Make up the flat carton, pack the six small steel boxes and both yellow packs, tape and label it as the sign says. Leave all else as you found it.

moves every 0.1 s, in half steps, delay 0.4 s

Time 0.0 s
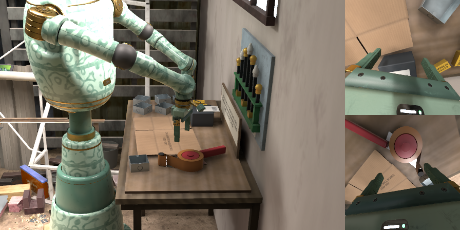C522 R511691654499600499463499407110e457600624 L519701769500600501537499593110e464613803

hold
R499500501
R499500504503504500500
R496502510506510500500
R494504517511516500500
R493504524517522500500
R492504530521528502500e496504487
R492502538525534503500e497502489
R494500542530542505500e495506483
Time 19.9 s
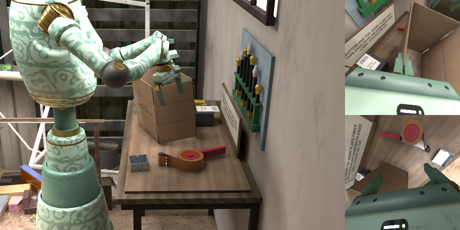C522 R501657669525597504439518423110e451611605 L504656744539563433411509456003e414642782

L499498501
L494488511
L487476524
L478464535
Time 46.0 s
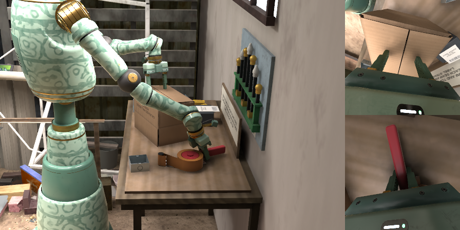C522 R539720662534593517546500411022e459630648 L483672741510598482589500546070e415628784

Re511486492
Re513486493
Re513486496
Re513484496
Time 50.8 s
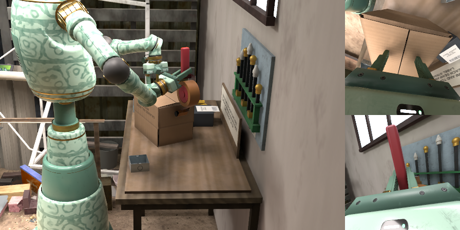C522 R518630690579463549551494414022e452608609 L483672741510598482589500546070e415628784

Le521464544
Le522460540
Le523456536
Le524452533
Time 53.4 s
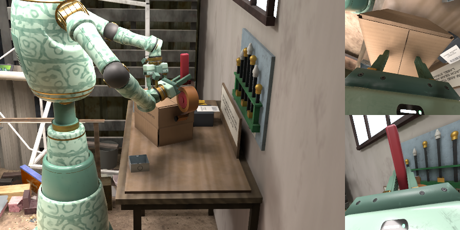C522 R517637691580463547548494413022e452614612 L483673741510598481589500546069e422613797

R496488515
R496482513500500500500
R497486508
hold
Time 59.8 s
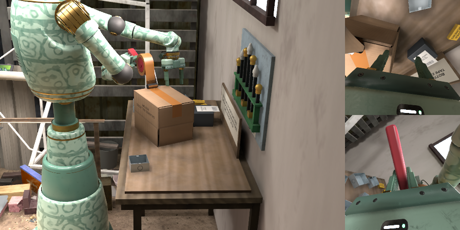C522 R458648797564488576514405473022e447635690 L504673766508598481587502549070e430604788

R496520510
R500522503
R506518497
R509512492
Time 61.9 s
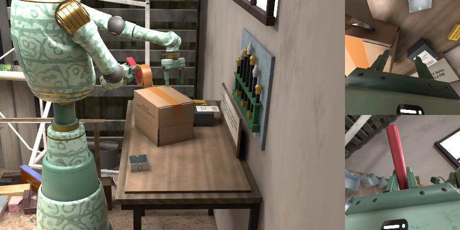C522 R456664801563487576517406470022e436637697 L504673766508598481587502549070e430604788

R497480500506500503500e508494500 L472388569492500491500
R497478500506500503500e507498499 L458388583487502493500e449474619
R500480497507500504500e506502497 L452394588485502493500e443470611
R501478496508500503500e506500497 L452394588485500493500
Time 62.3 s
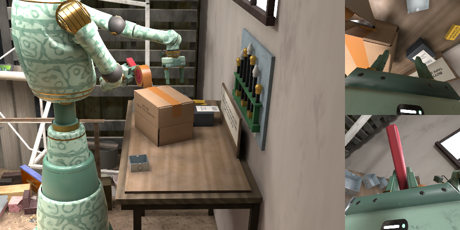C522 R456663802564487576517406469022e436637698 L504667770510598481587501549070e427603799

R503474494508500503500e507500493 L453398584486500494500
R506456489515500507500e516502485 L461418569489502494500
R510438479524500513500e522502476 L471442548492502497500
R517420469532500516500e526502469 L486468522496500499500
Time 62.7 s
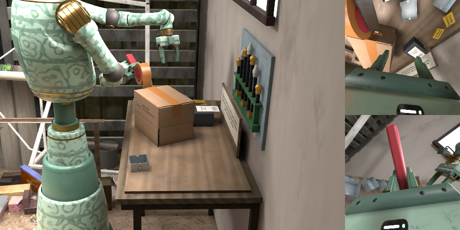C522 R456659802565485575521409464022e437636698 L497646786515595473587500549070e419599818

R522410462535500516500e526502466
R522408459535500519500e525502468
R522406459534500517500e522500471 L499500499
R520406461531500515500e519500473
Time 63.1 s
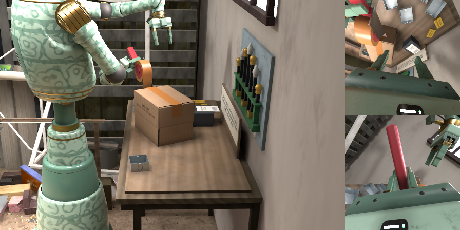C522 R457650800566481573527416453022e440637694 L489629801519592466587500549070e409593831

R520408461528500512500e519498476
R522410459524500510500e520496478
R520414461520500509500e520492481
R516430468514500506500e516492488
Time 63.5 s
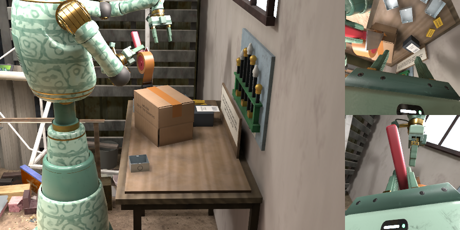C522 R462628790570471565539439431022e446637685 L489627802520592465587500549070e408592832

R512452478508502503500e510494493
R506474489504500501500e504498499
Re501500501
hold
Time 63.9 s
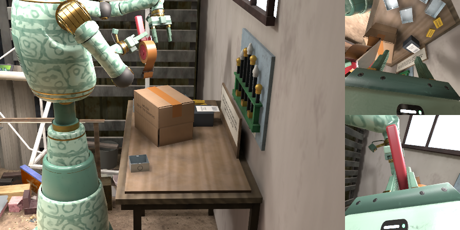C522 R467609782573467560544455422022e450636681 L489627802520592465587500549070e408592832

hold
hold
hold
R497498500
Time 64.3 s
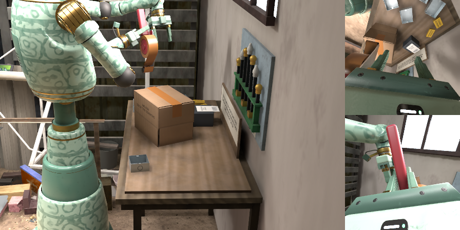C522 R468605780573466559545458421022e450636680 L489628802520592465587500549070e408592832

L497498500
R497498500
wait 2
R513504479497502508500
R528510454494504517500e508506459
R544516427491504525500e514504434
R558522410488504531500e511504417
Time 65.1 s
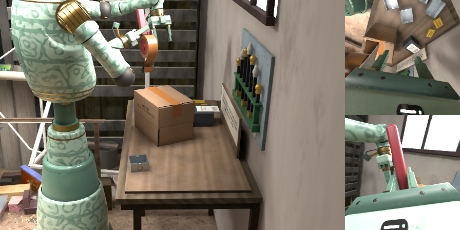C522 R468605780573466559545458421022e450636680 L488627802520592465587500549070e408592832

R564524402487504535500e508500408
R561524399487504538500e508494408
R561524399487506538500e510484410
R562524398487506538500e511476408
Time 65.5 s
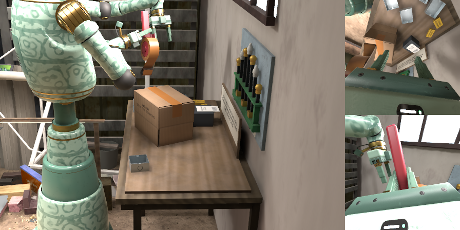C522 R475608769579481559549462422022e452637667 L488627802520592465587500549070e408592832

R560524398487506538500e514466408
R560524398485504537500e517452405
R560524398485504537500e518438404
R558524396487506538500e516426404
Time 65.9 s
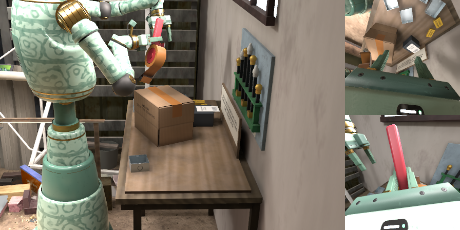C522 R487613750582506557556469423022e453636652 L488627802520592465587500549070e408592832

R555526396487506538500e511418408
R554530398485506537500e504414415
R548540397485508537500
R540550397484512535500
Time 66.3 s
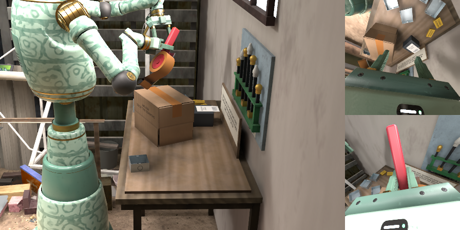C522 R501620725576538552562480424022e457622626 L488627802520592465587500549070e408592832

R533558399484512535500
R530562399484514532500
R528564397484514532500
R527564399483514534500
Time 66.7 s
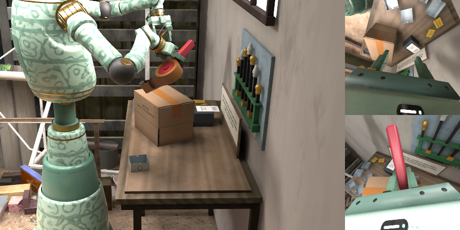C522 R512628703565562544562490422022e455605609 L488627802520592465587500549070e408592832

R527558401485512534500
R524554410485512531500
R517542428487510524500
R509528452491508517500
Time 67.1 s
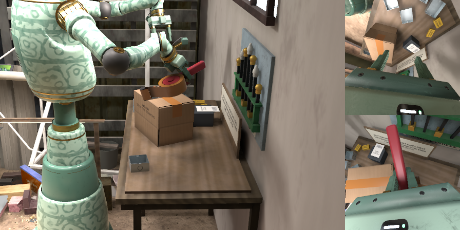C522 R519642681551580530555496417022e452596602 L488627802520592465587500549070e408592832

R503510477
R500500494
hold
R497496500497500503500
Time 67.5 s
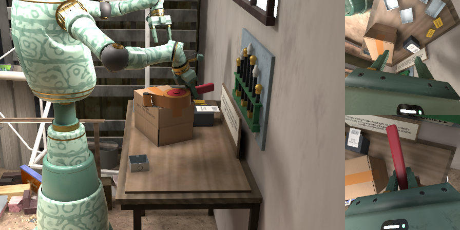C522 R523653664537590521549500413022e452595602 L488627802520592465587500549070e408592832

hold
hold
R497498500 L499500499
R497506500e500506500 L499508499e500506500
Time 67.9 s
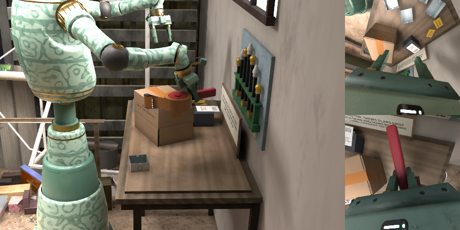C522 R524654661534592519547500412022e452595602 L488627802520592465587500549070e408592832

R499518499e501518499 L500520500e501520501
R499534499e501532499 L499534501e501534504
R497544500e503540500 L499546501e500542506
R497548500e503540500 L499552501e501546504
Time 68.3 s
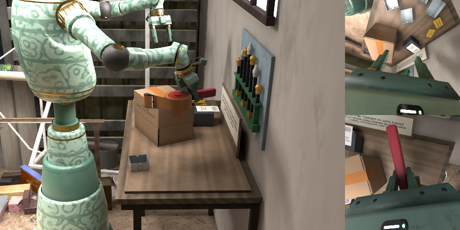C522 R524655661534592518548500412022e452596602 L488628801520592465587500549070e408593832

R499544499e503538500 L499546501e501544504
R499536499497500503500e503536500 L499538499e501540504
R499532499e503534500 L499534499499500501500e503536506
R497536500e503534497 L499538501e503538506
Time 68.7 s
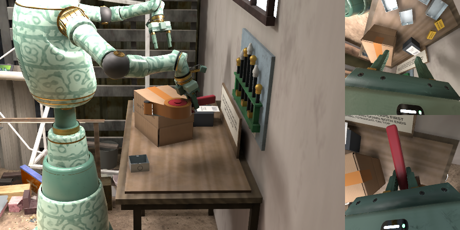C522 R524665661534592518548500412022e453604602 L489638802520592465587500549070e408602833

R497540500e501536496 L499542501e501542507
R497538500e503538497 L499540499e501542507
R499538499e503538497 L499540499e501542507
R499536499e501534496 L499538501e500540508
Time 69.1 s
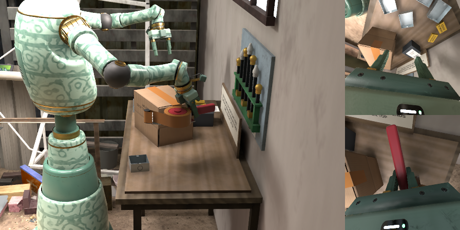C522 R524674661534592518548500412022e453612602 L489647802519592465587501549070e408610834

R497528500e501530496 L499530501e501536510
R497514500e500520494 L497514500e501522510
R497502500e500508497
Re499500499
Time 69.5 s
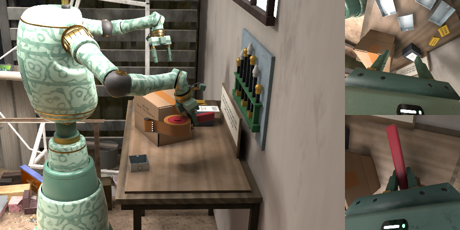C522 R524683661534592518548500412022e454620602 L489656802519592465587501549070e409619836

L497500500501500499500
hold
hold
R514512500 L500500500
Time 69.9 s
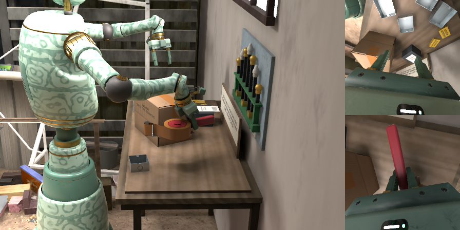C522 R524684661534592518548500412022e454622601 L488657802519592465587501549070e409622837

R533526502
R551542504
R559550504500502500500
R551544504
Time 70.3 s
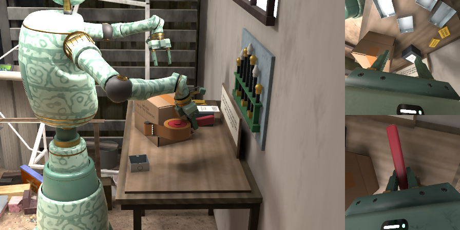C522 R524685661534592518548500412022e454622601 L488658802520592465587500549070e409622837

R534528501
R514512500499500501500
R503500500
hold
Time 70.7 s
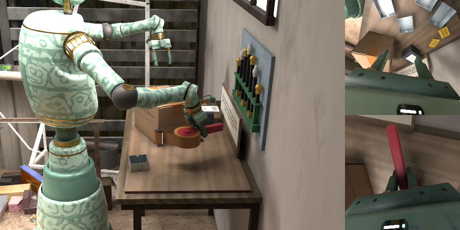C522 R537696662534592519547501412022e460634610 L489658802519592465587500549070e409622837

hold
hold
hold
R499496499
hold
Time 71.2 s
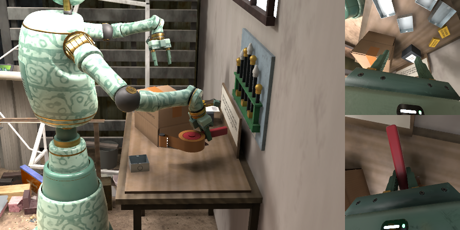C522 R539698662534592519547501412022e461636612 L488658802519592465587500549070e409622837

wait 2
R499516499
R499538499
R497560500
R497570500
R497564500
R497548500
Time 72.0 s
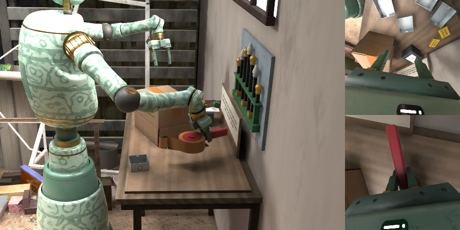C522 R539700662534592519548501412022e461636613 L488658802519592465587500549070e409622837

R496536499
R497530497500502500533
R499516499
R497502500499500501500
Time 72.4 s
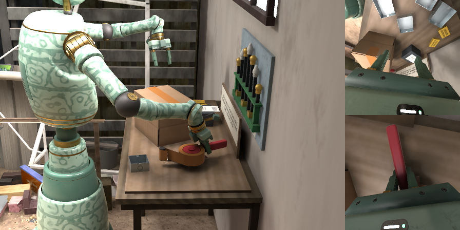C522 R539716662534592519548501412022e460644618 L489658802519592465587500549070e409622837

hold
hold
hold
R490476496501504504500 L501500496497492506500
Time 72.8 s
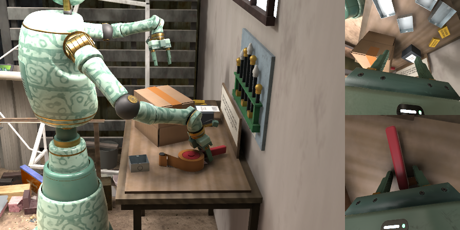C522 R539720662534592519547501412055e460646619 L488658802520592465587500549070e409622837

R480450491501508510500 L504504487496480510500
R475422488504514516500 L510506479494466517500
R472400494505518520500 L513508473491456522500
R482386507504518524500 L516512468488446528500
R494384523502518525500 L518514463488440531500
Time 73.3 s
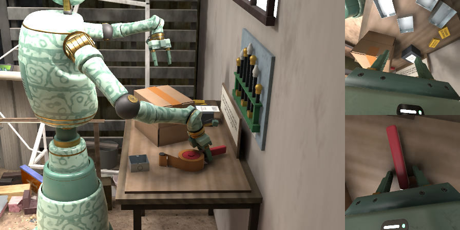C522 R538718662533593519546502411055e460645618 L489658801519592465586502551070e409622837

R502384531502520525500 L522514462488436534500
R504386535502520525500 L519514462488436534540
R504384535500520525500 L513516462490436532500
R505384537500518525500 L506520463490436532500
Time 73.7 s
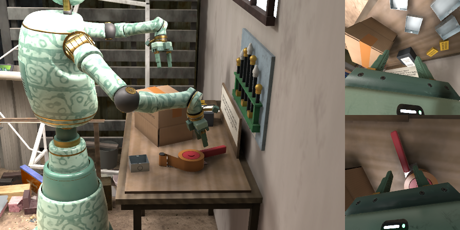C522 R533695662521596518533510406055e463633613 L492661795514592464559521578070e416619832

R505384537501518524500 L501526466492436532500
R504388541501520524500 L496530467494436534500
R496418554498524530500 L493532467495436535500
R488460568498526533540 L492532466495436535500
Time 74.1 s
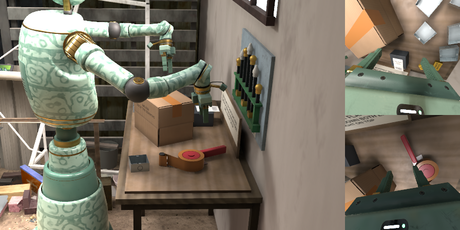C522 R534674668508598517517515403055e471627619 L495664787509592463516536592110e421618827

R481518572495524530540 L493532467495436535500
R475568569493522524540 L493530467497436537500
R471590567494520523500 L493530467499438537500
R471592567494518523500 L493528467501440535500
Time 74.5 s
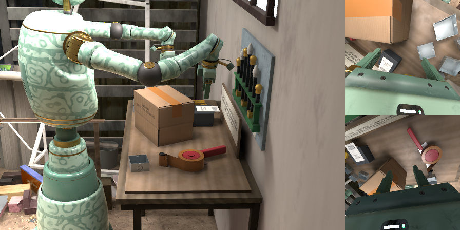C522 R535651680488598517496516401056e483614635 L495671779503592462456535582110e425618822

R472590566493518521500 L493526470501446530500
R475584563494518520500 L493522476500454525500
R478564549497514514500 L495516483500466520500
R484542532497508508500 L497510489501478513500
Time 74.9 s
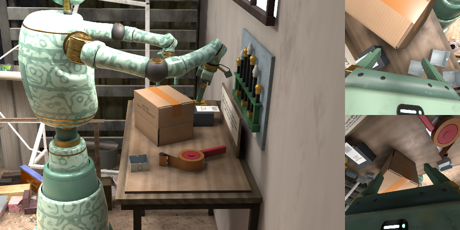C522 R530665695472595515477509403110e486620647 L494678772496592460416518550110e429618817

R493520515499504504500
L499498499500498500500
hold
hold
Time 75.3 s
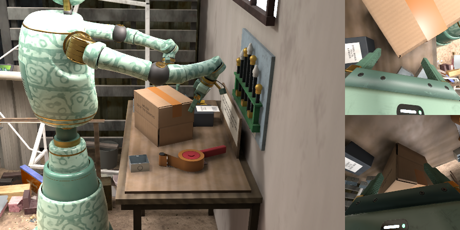C522 R525680706462591515466502406110e486625657 L493683768493591459403503523110e430619815

R494506500 L497506494
R489514503 L496514487
R480522505 L495522480499500501500
R476526507 L492526474
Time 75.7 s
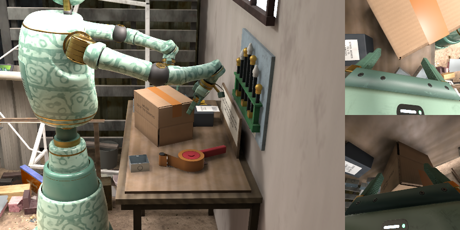C522 R524683708461591515464500407110e486627660 L492683767492591459402500519110e430619814

R473526507 L491526473
R473522507 L491522473
R476512504e493518487 L492512477
R483504503500500500497 L495504483500500500497
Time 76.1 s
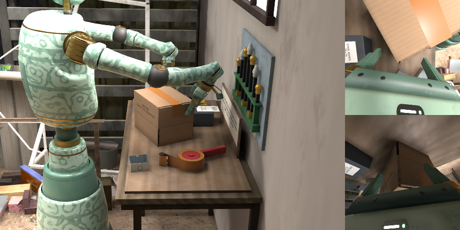C522 R522686709461591515464500407110e485629658 L492686764492591459402500519110e430621813

R487500507 L499500487500500500496
R489500511500500500496 L503500486
L504498487499500499497
R491498511
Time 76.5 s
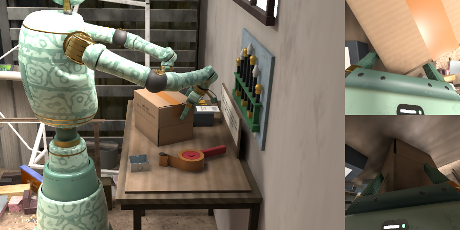C522 R516691710461591515464500407110e483633655 L490691758492591458402500519110e431624811

R491490511 L503488489
R494478511 L504478490
R494468511510502496500 L504468490497496489500
R496462513519500490500 L504460490497498480496
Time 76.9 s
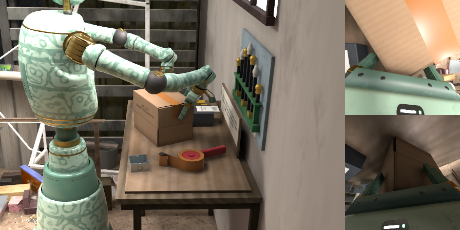C522 R515691711461591514465500406107e483633655 L490691757491591459402499520106e431624810

R496456513527500488500 L504454490499498473509
R496452513531500484500 L506450492499500467497e478470544
R494452511534498481500 L504452490499502462500
R493452510537496478500 L503452489499504456500
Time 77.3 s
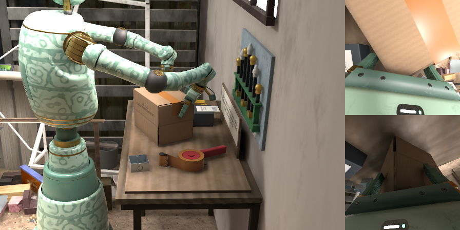C522 R515687711463592515465502406107e483632652 L490687758494591460402502520105e431622812

R490452507540494475500 L500452489501508452500
R487454507543490472500 L497452486502512451500
R484462504546482472500 L492460483499518450496
R480470503547474477500 L489468480495528449509
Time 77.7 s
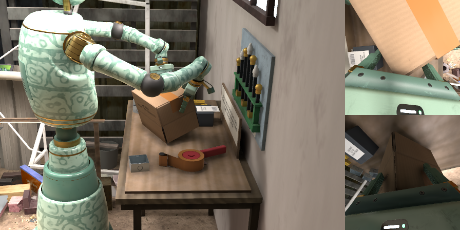C522 R516677711477591535471528408107e479632637 L491677758517591461407528523103e424615824

R475474502546466475500 L485474479498536449497
R470476501543460472500e462532473 L481476477502542451500
R465482498539456468500 L476480473508546451500
R462488495533454465500 L475490471515548455500
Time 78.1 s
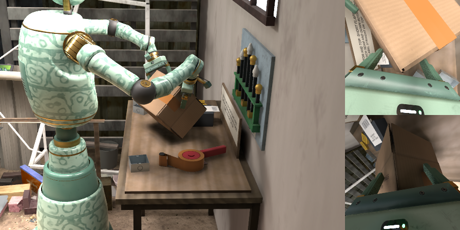C522 R514669710489582556487554417107e473635627 L490669757541582461423554533101e418615831

R459502492526454458500 L471502470523548458500
R458518491521454452500 L469518471530546459500
R459536487513458451500 L466534474536542462500
R461550485509464449500 L465550475540538464500
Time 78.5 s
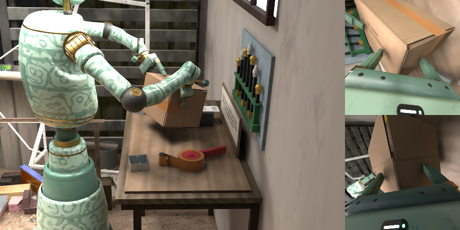C522 R509665709486567573524574437107e465640620 L485665753554566448460574554099e410621837

R463560488511474445497e432546482 L468560475542528460497
R465566490516482442496 L472566477540520455496
R466572494518486444500 L476568478539514454500e481586471
R470578495515488446500 L481574480536510457500e478586466
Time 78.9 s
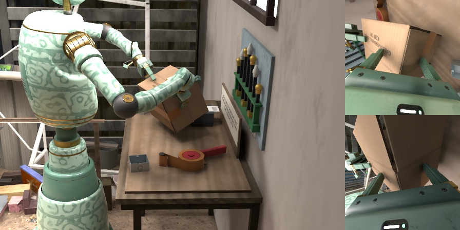C522 R502669705484564575566564460107e458644615 L478669749554564445502564577099e408623838

R475578497513490451500 L485574481533508462500
R477572500512492458500 L489568483530508465500
R483558503508494470500 L492552486520506475500
R486542505506496483500 L496536487512506486500
